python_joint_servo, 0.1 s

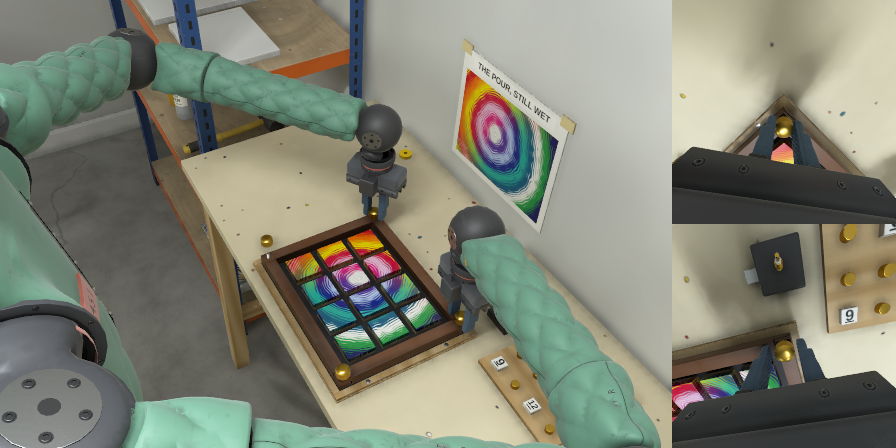R joints 73 32 -95 101 -108 79 76, 729 -45 47, 0 0 -100, -9 -100 0, 35. L joints 60 49 -77 102 69 -84 81, 749 261 50, 0 0 -100, 49 -87 0, 23. Torso joints 780. Base. Camera 144 -589 1029, 37 61 -70, 85 -52 -1
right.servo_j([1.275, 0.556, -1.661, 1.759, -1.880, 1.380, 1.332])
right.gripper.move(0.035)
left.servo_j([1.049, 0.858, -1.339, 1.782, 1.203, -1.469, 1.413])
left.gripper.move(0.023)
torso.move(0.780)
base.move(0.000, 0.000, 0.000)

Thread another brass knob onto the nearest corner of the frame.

right.servo_j([1.311, 0.552, -1.709, 1.758, -1.858, 1.345, 0.843])
left.servo_j([1.081, 0.862, -1.388, 1.780, 1.219, -1.439, 0.921])
left.gripper.move(0.000)
torso.move(0.781)
